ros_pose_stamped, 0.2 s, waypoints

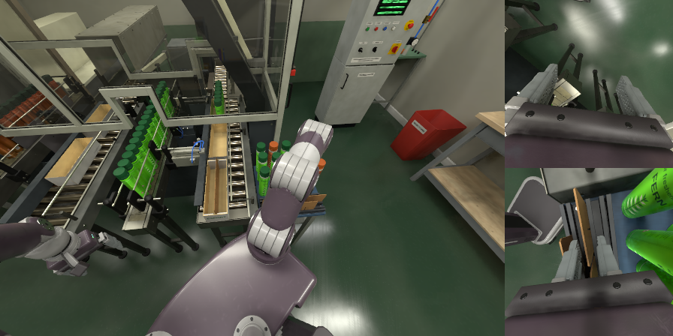R 196 -447 104, 22 27 -94, 77 -63 0, 28. L 411 213 309, 0 0 -100, 0 100 0, 94. Base. Head -45 52. Camera -5 -55 907, 44 -43 -79, -71 -71 0
right_pose: {position: {x: 0.1961, y: -0.4466, z: 0.1038}, orientation: {x: -0.890, y: -0.422, z: -0.158, w: 0.076}}
right_gripper: {position: 0.0279}
left_pose: {position: {x: 0.4111, y: 0.2129, z: 0.3095}, orientation: {x: 0.000, y: -1.000, z: 0.000, w: 0.001}}
left_gripper: {position: 0.0940}
base: {forward: 0.0000, left: 0.0000, turn_left: 0.000}
head: {pan: -0.785, tilt: 0.907}

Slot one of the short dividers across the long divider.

right_pose: {position: {x: 0.1962, y: -0.4468, z: 0.1035}, orientation: {x: -0.890, y: -0.422, z: -0.157, w: 0.077}}
right_gripper: {position: 0.0037}
left_pose: {position: {x: 0.4112, y: 0.2130, z: 0.3094}, orientation: {x: 0.000, y: -1.000, z: 0.000, w: 0.001}}
base: {forward: 0.0001, left: 0.0000, turn_left: 0.001}
